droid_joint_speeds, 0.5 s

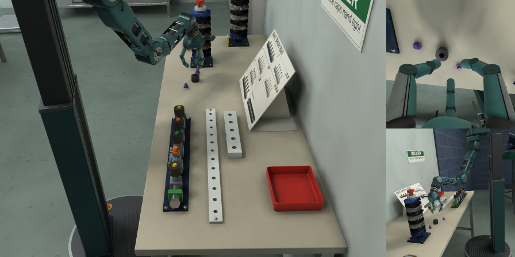R joints -45 29 77 8 -67 167, 438 382 106, 0 -1 -100, -53 -85 1, 48, tips 0 -32 152, 28 16 152, -28 16 152. Torso joints 748. Base. Camera 138 -1230 895, 14 80 -58, 98 -20 -3

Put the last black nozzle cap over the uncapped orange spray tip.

[-0.03, 0.10, -0.46, 0.02, 0.34, -0.05, 0.68, 0.000, 0.000, 0.000, 0.000, 0.000, 0.000, 0.000, 0.000, 0.000, 0.000, 0.000, 0.000, 0.000]
